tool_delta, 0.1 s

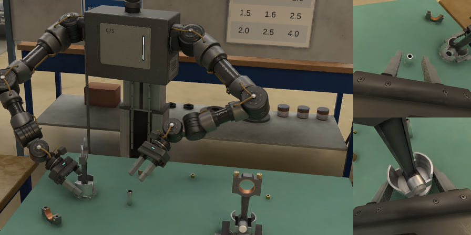R -301 938 1606, 82 51 -27, -31 0 -95, 80. L -107 861 1563, -58 59 -56, -69 -1 72, 44. Camera 969, 1 38 93, 100 -4 0

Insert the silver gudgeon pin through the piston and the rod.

R500500500500500500486 L498500504
